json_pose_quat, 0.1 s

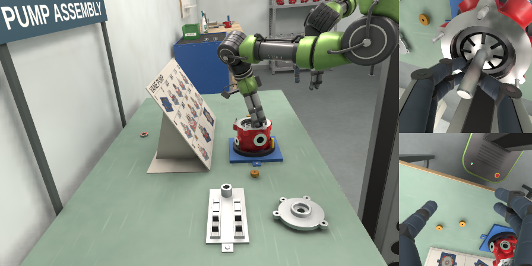R 161 -194 1000, 0 0 -100, -47 88 0, 82, tips 0 -51 145, 12 49 146, -12 49 146. L 327 73 958, -32 33 -89, -3 -94 -34, 0, tips 0 9 145, 12 -8 147, -12 -5 146. Base. Camera 328 933 1319, 20 -89 -41, -98 -18 -9
{"right": {"position": [0.161, -0.194, 1.000], "rotation": [0.001, -0.245, 0.970, 0.001], "gripper": 0.082, "thumb": [0.000, -0.051, 0.145], "index": [0.012, 0.049, 0.146], "middle": [-0.012, 0.049, 0.146]}, "left": {"position": [0.327, 0.073, 0.958], "rotation": [0.174, -0.971, -0.016, 0.163], "gripper": 0.000, "thumb": [0.000, 0.009, 0.145], "index": [0.012, -0.008, 0.147], "middle": [-0.012, -0.005, 0.146]}, "base": [0.000, 0.000, 0.000]}

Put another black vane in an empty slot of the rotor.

{"right": {"gripper": 0.083, "thumb": [0.000, -0.050, 0.145]}, "left": {"gripper": 0.002, "thumb": [0.000, 0.011, 0.145], "index": [0.012, -0.010, 0.147], "middle": [-0.012, -0.009, 0.146]}}
